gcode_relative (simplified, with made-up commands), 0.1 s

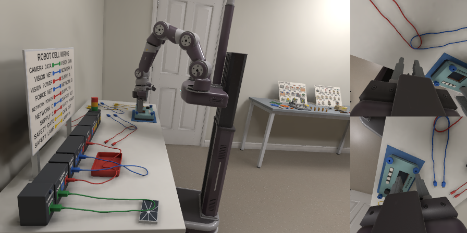R 416 -127 952, 0 0 -100, 70 71 0, 37. L 394 69 935, -2 1 -100, 44 -90 -2, 27. Base. Camera 129 1379 1322, 3 -96 -29, -99 -7 12

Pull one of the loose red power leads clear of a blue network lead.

T1 G91 G1 X18.6 Y6.1 Z-12.6
T2 G91 G1 X11.6 Y-7.8 Z-16.3
